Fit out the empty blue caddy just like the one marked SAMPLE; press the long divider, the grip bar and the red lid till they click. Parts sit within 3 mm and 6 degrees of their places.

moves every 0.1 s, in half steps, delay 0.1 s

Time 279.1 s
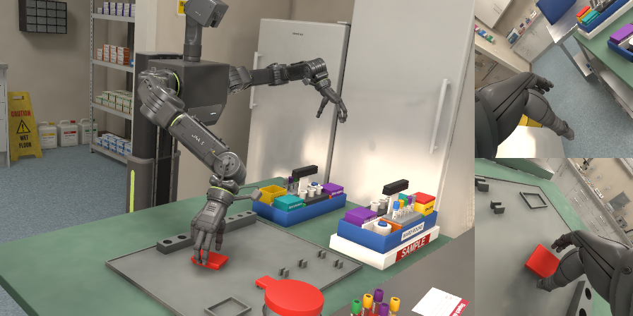C516 R495633511500600501458501409064t513501604i520577605m505578606r491534555l482533550e453563582 L594584718500600500418500557081t513510603i518411604m503410605r489410602l476412586e546556800

Rt500505500i500495500m500495500
Rt500505500i500495500m500495500
Rt500505500i500495500m500495500
Rt499500500i501500500m500495500
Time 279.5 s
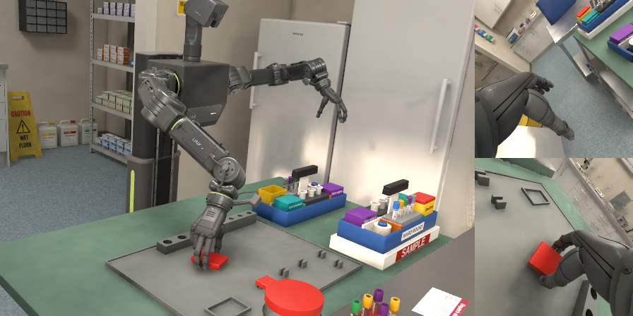C516 R495636511500600501458501409052t513507604i520570605m505571606r491534555l482533550e454565582 L594584718500600500418500557081t513510603i518411604m503410605r489410602l476412586e546556800

Rm500499500
Rt500508500i500497500m500498499r500500499l500500499
Rt501516499i499493500m500495499r500500497l501500498
Rt502520498i499491499m500491498
Ri499491499l501501498
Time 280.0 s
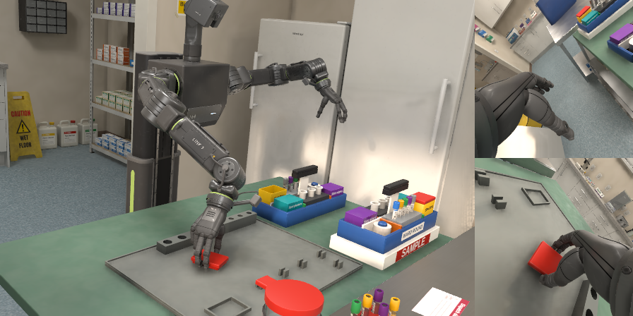C516 R495636511500600501458501409048t513509605i520569605m505570605r491534553l482533548e454565582 L594584718500600500418500557081t513510603i518411604m503410605r489410602l476412586e546556800

Rt502519497i499489499m500490498r500500498l501500498
Ri499490499r500500498l501500498
R499494502r500500498l500500498
R499470502
R501444510498496501500r500500498l500500498
R513424538500486500500
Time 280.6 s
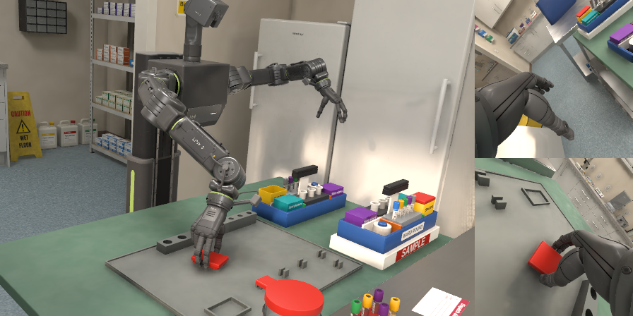C516 R495635511500600501458500409048t513509604i520569605m505569605r492534551l482533546e453564582 L594584718500600500418500557081t513510603i518411604m503410605r489410602l476412586e546556800

R528422571500474500500
R544434604500460500500t500519497r500501498l500501499
R554452624500452500500
R557468635500448500500
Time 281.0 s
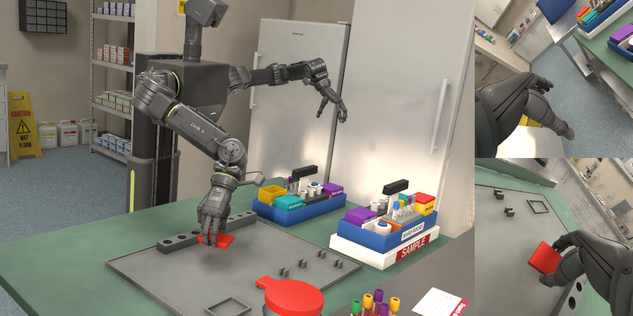C516 R499624518500600500467500405048t513509604i520569605m505569605r492534549l482533544e445556581 L594584718500600500418500557081t513510603i518411604m503410605r489410602l476412586e546556800

R560476639500446500500e466474500
R560480639502446499500e482476501
R560482639502446499500e494480502
R561484640502446499500e501484502
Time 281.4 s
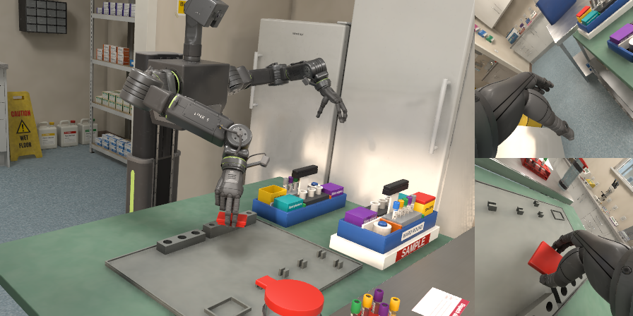C516 R508620539500600499494499400048t512509604i520569605m505570605r492535548l482534544e438551580 L594584718500600500418500557081t513510603i518411604m503410605r489410602l476412586e546555800

R561484640502446499500e507486502
R559484641502446499500e518484503
R561484640502446499500e528486504
R561482640502446499500e537486506
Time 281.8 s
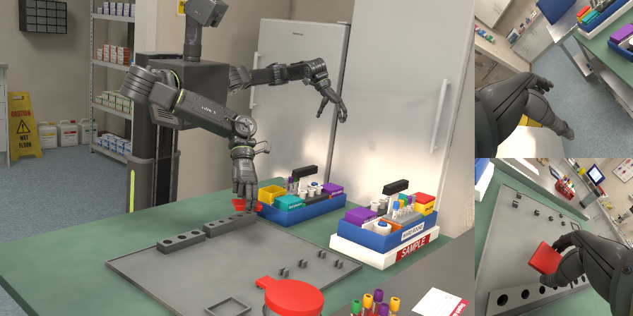C516 R517617559500600499522499402048t512509604i520569605m505570605r492535548l482534544e439549581 L594584718500600500418500557081t513510603i518411604m503410605r489410602l476412586e546555800

R561484640502446499500t502519498r500501499l500501499e544484508
R558484639502446499500e551484510
R557486635502446499500e553484511
R552488624502450499500e554484513
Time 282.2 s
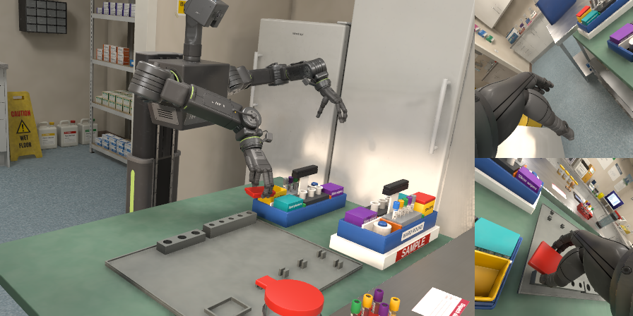C516 R526615580500600499548499412048t512509604i520569605m505569605r492536547l482535543e445546582 L594584718500600500418500557081t513510603i518411604m503410605r489410602l476412586e546555800

R545494608502456499500
R535506583502466499500
R524516560500476500500
R513518536
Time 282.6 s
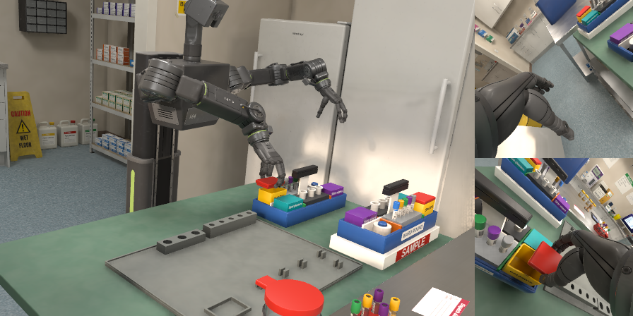C516 R534614599500600499569499428048t513509605i520569605m505569605r492536547l482535543e454545584 L594584718500600500418500557081t513510603i518411604m503410605r489410602l476412586e546555800

R505512517
hold
hold
R498500501502500499500
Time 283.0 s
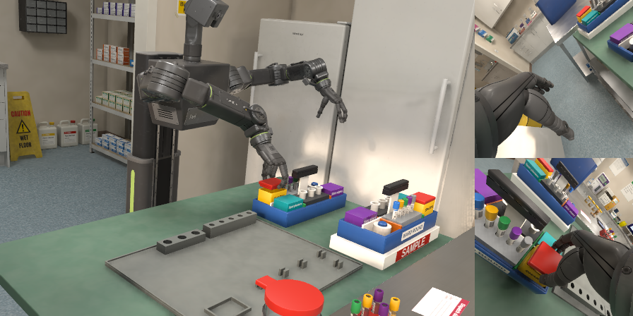C516 R536616602500600499572499431048t513509605i520569605m505569605r492536547l482535543e456545584 L594584718500600500418500557081t513510603i518411604m503410605r489410602l476412586e546555800

hold
hold
R499502496501502502500
R500506494499506504500
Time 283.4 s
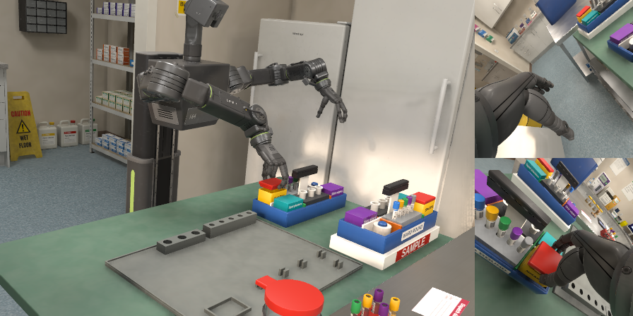C516 R536616602500600500572500431048t513509605i520569605m505569605r492536547l482535543e456546584 L594584718500600500418500557081t513510603i518411604m503410605r489410602l476412586e546555800

R500508494
R501510496
R499508498501502502500
R500506500
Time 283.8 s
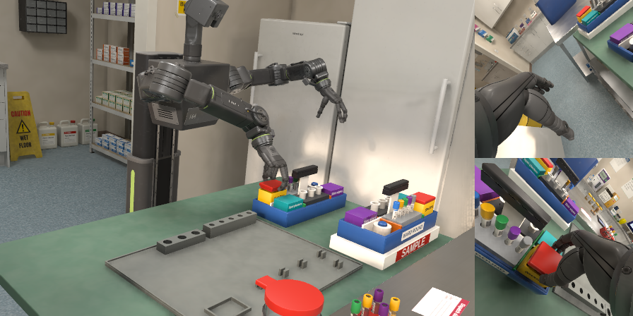C516 R536617602498600500570501429048t513509605i520569605m505569605r492536547l482535543e457546584 L594584718500600500418500557081t513510603i518411604m503410605r489410602l476412586e546555800

R499504502
R497502503
hold
R494500500
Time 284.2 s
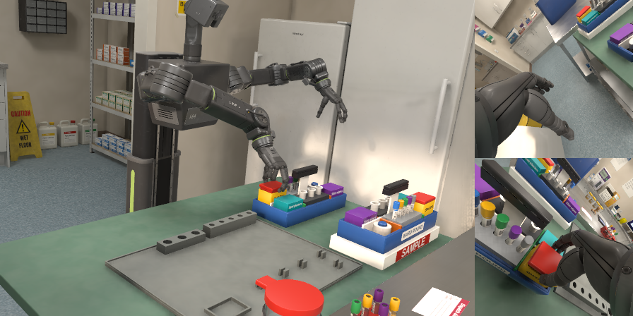C516 R536618602498600500570502429048t513509605i520569605m505569605r492536547l482535543e458546585 L594584718500600500418500557081t513510603i518411604m503410605r489410602l476412586e546555800

R496502499
R498502499500502500500
hold
hold
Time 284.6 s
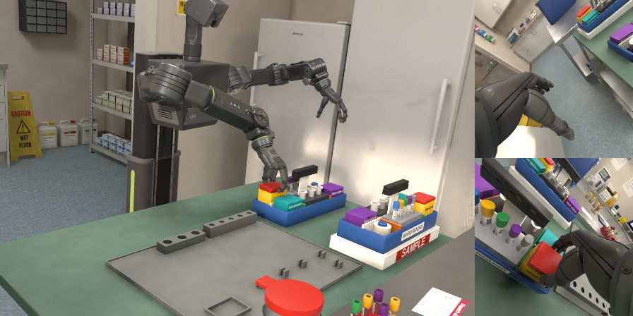C516 R536619602498600500570502429048t513509605i520569605m505569605r492536547l482535543e457547585 L594584718500600500418500557081t513510603i518411604m503410605r489410602l476412586e546555800

hold
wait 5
R496500501t500510500i500495500m500495500
R496502501t499500500i500499500m500499500
Rt500499500i500501500m500501500
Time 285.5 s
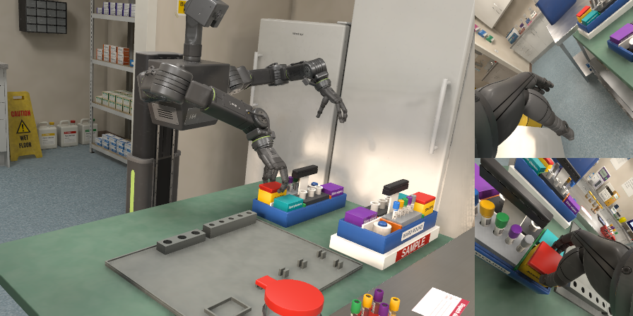C516 R536619602498600500570502428049t512508605i520569605m505570606r492536547l482535543e458547585 L594584718500600500418500557081t513510603i518411604m503410605r489410602l476412586e546555800

Rt500499500i500502500m500502500
Rt501499500i500503500m500502500
R498496501t500498500i500503500m500503500
R498478501t500494500i500506500m500506500r500500502l500499503
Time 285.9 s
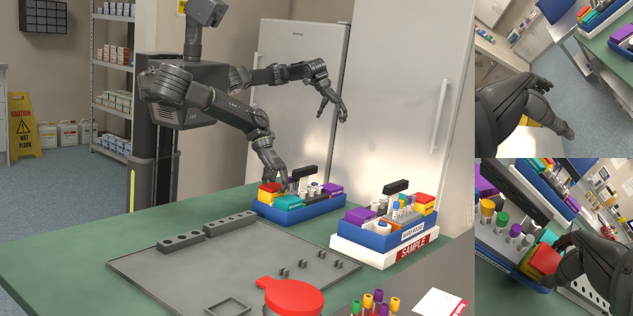C516 R536619602498600500570502428054t513506605i520573605m505572605r492536547l482535543e458547585 L594584718500600500418500557081t513510603i518411604m503410605r489410602l476412586e546555800

R498458501t500495500r500499503
R496442499r500498506l500499505
R496434499499500498500e484464503
R494438500499500496500r500500503
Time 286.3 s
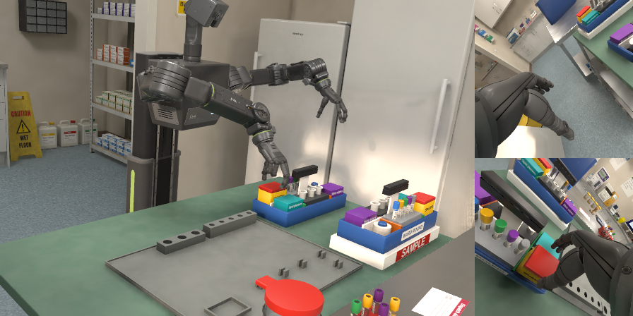C516 R536613602498600500569502428064t513501605i520577605m505577606r492534552l482534547e457545585 L594584718500600500418500557081t513510603i518411604m503410605r489410602l476412586e546555800

R492448500500500494500r500500502l500500501
R492466500r500500502l500500501
Rl501499502
R496492499
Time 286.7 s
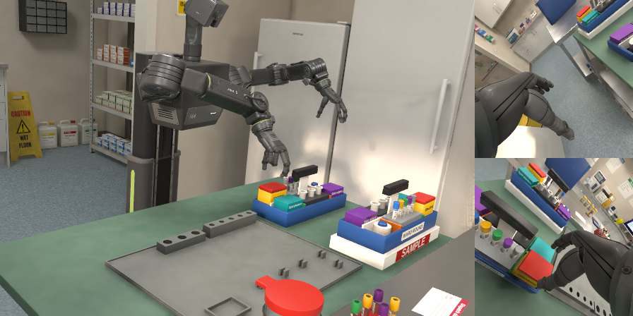C516 R535606602500600500570500428064t513501605i520577605m505577606r492534555l481533549e454541585 L594584718500600500418500557081t513510603i518411604m503410605r489410602l476412586e546555800

hold
hold
hold
Rt514507501i500508498m500503500r500500501
Rt538529495i501522493m500512500r499500514l500499503
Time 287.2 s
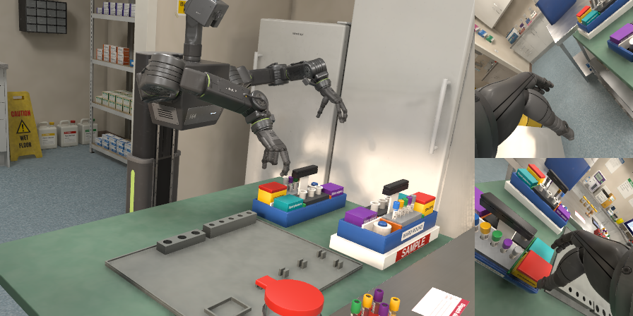C516 R535605602501600500570500428064t513501605i520578605m505578606r492534555l482533550e453540585 L594584718500600500418500557081t513510603i518411604m503410605r489410602l476412586e546555800

Rt547550481i501532486m499533494r497522541l497506524
Rt531564466i501528484m499540487r493566539l490535537
Rt499560462i501518487m499532484r495582513l481563521
Rm499515489r496564486l486560499
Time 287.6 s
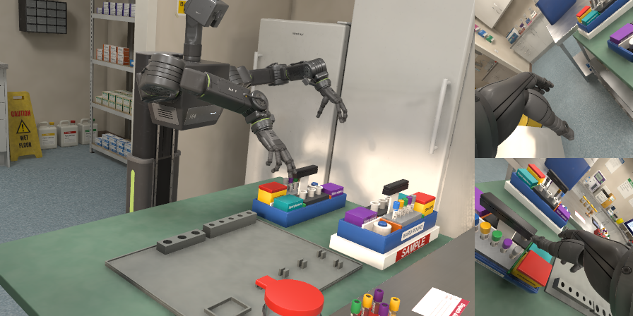C516 R535605602501600500569500428036t563568575i522614589m504619595r486592601l470564589e453540585 L594584718500600500418500557081t513510603i518411604m503410605r489410602l476412586e546555800

Rt487517489i500505495m499508492r500520490l495529491
Rt494503499i497494505m499498502r500503497l499509494
Rt496490507i492469519m499466516r501480511l500496502
Rt491478510i493441522m500426505r503444508l506470509
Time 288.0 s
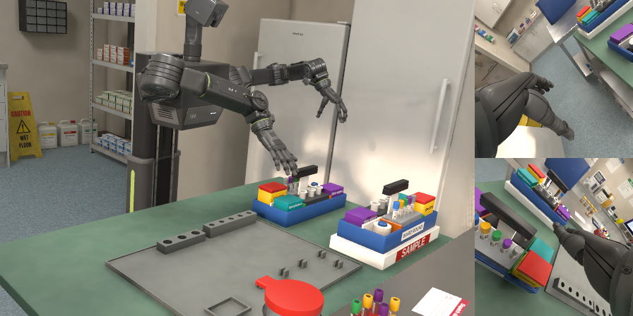C516 R535605602501600500570500428021t549584565i520613589m503623592r486613590l465596578e453540585 L594584718500600500418500557081t513510603i518411604m503410605r489410602l476412586e546555800

Rt482467507i496439512m502422473r505425479l514442494
Rt475464497i500454501m502451458r505443459l514446470
Rt480474496i500477497m502484469r503477461l504469465
Rt488486496
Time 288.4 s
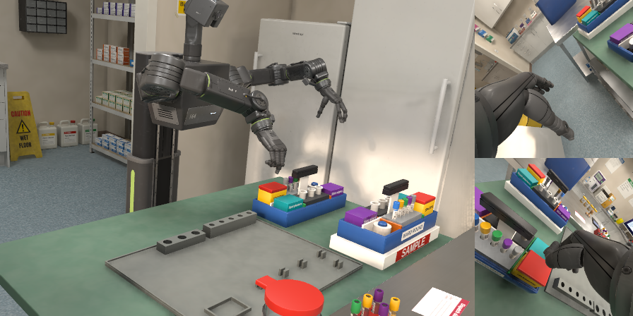C516 R535605602501600500570500428000t527548571i514547606m505538569r491535567l477534564e453540585 L594584718500600500418500557081t513510603i518411604m503410605r489410602l476412586e546555800

Rt494494497i500496499r500500494l503500495
R498502499t497499498i501497499r500500498l501500497
R498516499t498499499
R498534499t499499499i500499500
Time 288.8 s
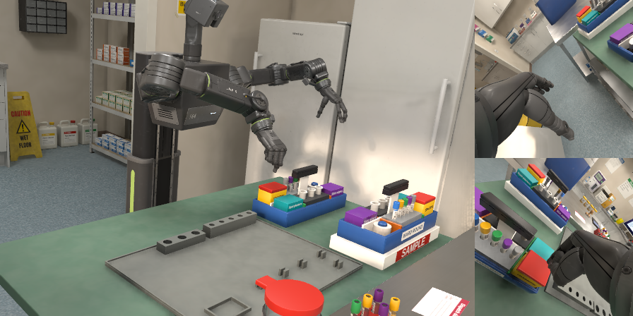C516 R535606602501600500570500428000t519538568i515540605m505537563r492534556l481532551e453540585 L594584718500600500418500557081t513510603i518411604m503410605r489410602l476412586e546555800

R498548501498500501500
R498554501
R498550501
R498540501500500500500
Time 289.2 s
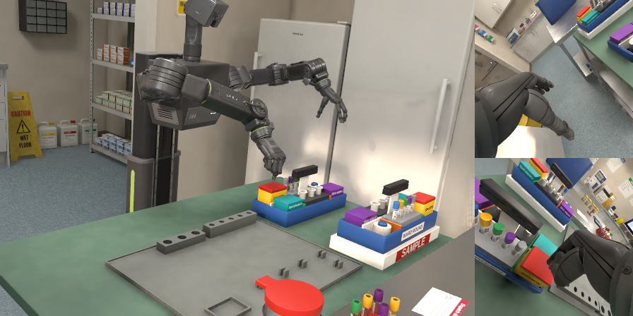C516 R535612602500600499570500428000t518537567i515540604m505537563r492534556l481532550e455544584 L594584718500600500418500557081t513510603i518411604m503410605r489410602l476412586e546555800

R498528499
R498520499
R496520499
R496522501
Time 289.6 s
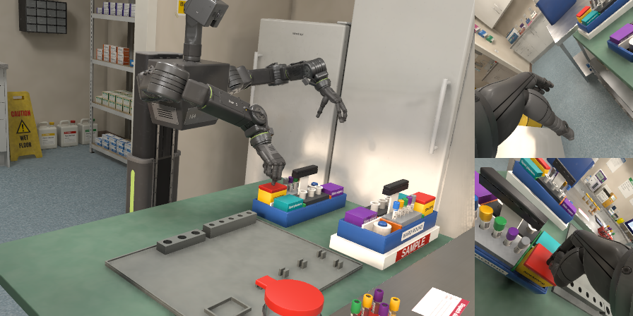C516 R536616602501600499570499428000t518537567i515538604m505537563r492534556l481532550e456546584 L594584718500600500418500557081t513510603i518411604m503410605r489410602l476412586e546555800

R496522501
hold
hold
R496512501503500503500e505496503
R496504501504500505500
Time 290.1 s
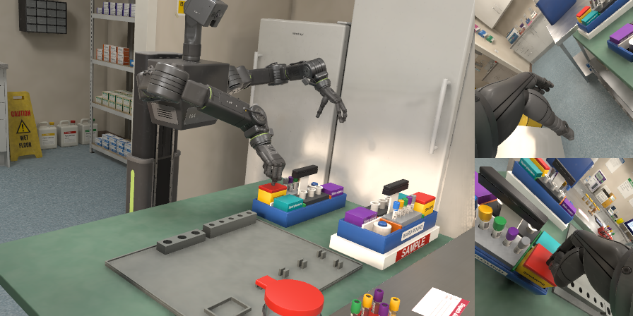C516 R536616601501600499569499428000t518537568i515538604m505537563r492534556l481532550e456547584 L594584718500600500418500557081t513510603i518411604m503410605r489410602l476412586e546555799

R496496501i499503501
R496486501i499504501
R496464501
R496438501i499504501
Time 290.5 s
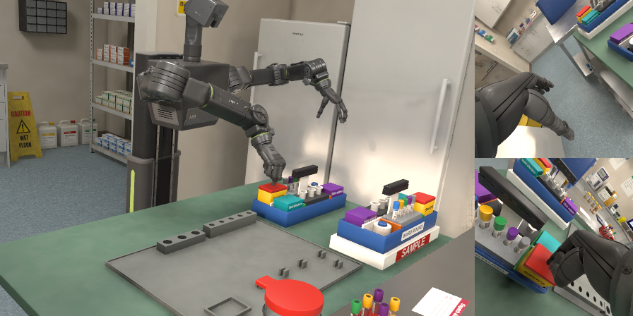C516 R536616602499600501569501428000t518537568i515539604m505537563r492534556l481532550e456545584 L595584718500600500418500557081t513510603i518411604m503410605r489410602l476412586e546555799

R492412509i500502501
R491400517i500501500e484448509
R488404531i500501500e491432517
R486418544e501432523
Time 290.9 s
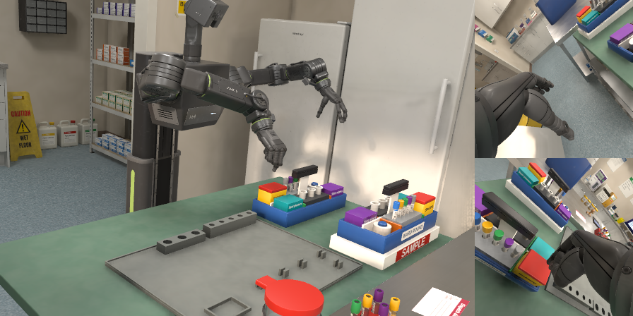C516 R535603603499600501569501428000t518537567i515540604m505537563r492534556l481532550e454541585 L594584718500600500418500557081t513510603i518411604m503410605r489410602l476412586e546556800

R483440549i500499500e504432526
R483458547e506440525
R485476534i500499500e506456521
Ri500501500
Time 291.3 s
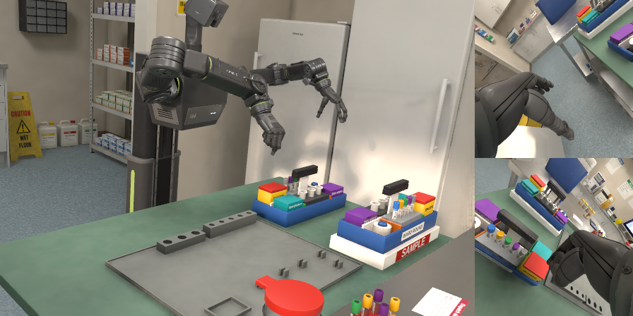C516 R533594610499600501570501428000t518537567i515539604m505537563r492534556l481532550e453530588 L594584718500600500418500557081t513510603i518411604m503410605r489410602l476412586e546555800

hold
hold
R498498501i500501501
hold
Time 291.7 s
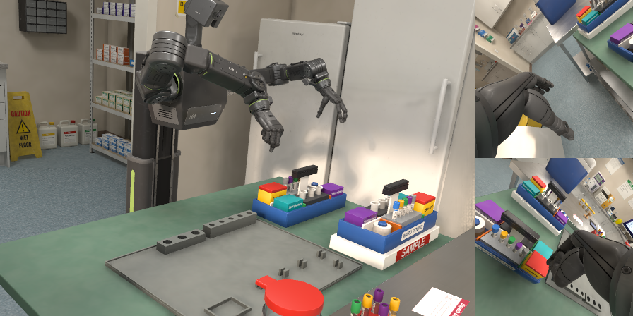C516 R532593611499600501569501428000t518537567i515539604m505537563r492534556l481532550e454527590 L594584718500600500418500557081t513510603i518411604m503410605r489410602l476412586e546555800

hold
Rt499500507i499508502m500500503
Rt498493524i499524504m499504518r500499511l501499505
Rt496473535i501534503m498523536r499508532l500501522
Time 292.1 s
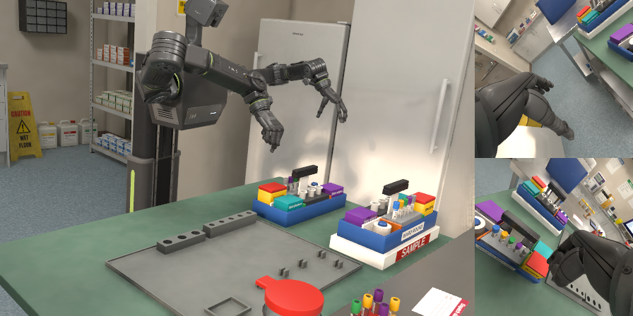C516 R532593612499600501569501428000t517536577i514549607m505537569r492533558l481532551e454527590 L594584718500600500418500557081t513510603i518411604m503410605r489410602l476412586e546555800

Rt496458528i503538498m498543536r497538545l497521539
Rt497462512i504528496m499543522r498552533l494550531
Rt499476500m500531506l495552512
Rm500515500r500523500l498532498
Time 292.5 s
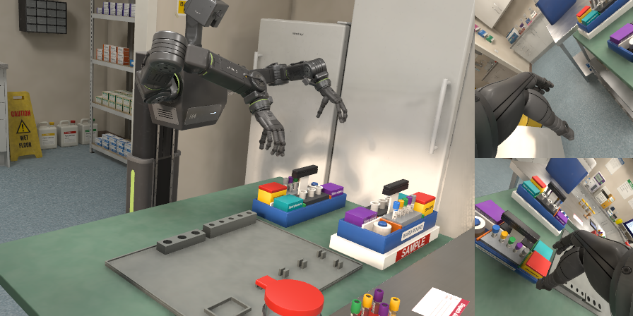C516 R532593612499600501569501428078t513494604i518587605m503583606r489579604l476574591e454527590 L594584718500600500418500557081t513510603i518411604m503410605r489410602l476412586e546555800

Rm500507500r500511498l501512496
Rr500506499
Rl500503498
hold
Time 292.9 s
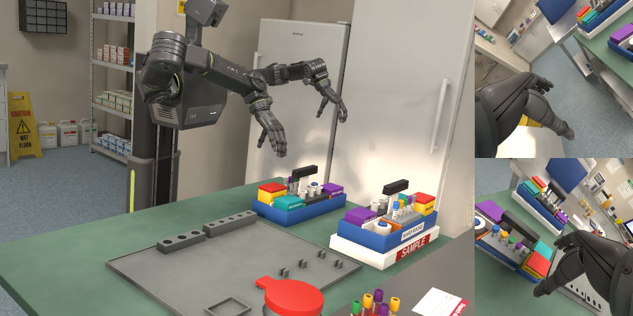C516 R532593612499600501569501428081t513490603i518589604m503590605r489590602l477586587e454527590 L594584718500600500418500557081t513510603i518411604m503410605r489410602l476412586e546555800

hold
hold
hold
hold
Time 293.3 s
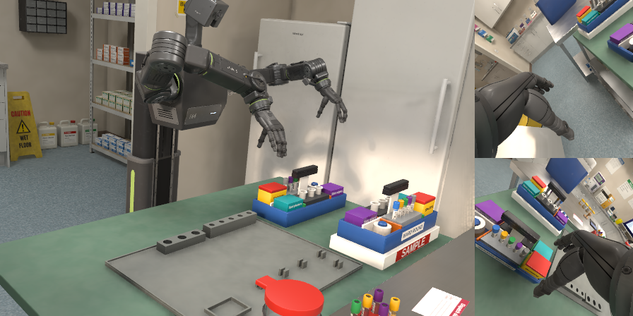C516 R532593612499600501569501428081t513490603i518589604m503590605r489590602l477585587e454527590 L594584718500600500418500557081t513510603i518411604m503410605r489410602l476412586e546555800

hold
hold
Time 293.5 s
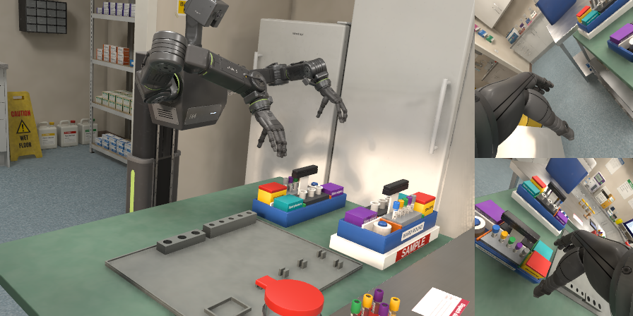C516 R532593612499600501569501428081t513490603i518589604m503590605r489590602l477585587e454527590 L594584718500600500418500557081t513510603i518411604m503410605r489410602l476412586e546555800

hold
hold
hold
hold
hold
hold
hold
hold
hold
Rl500502499
done
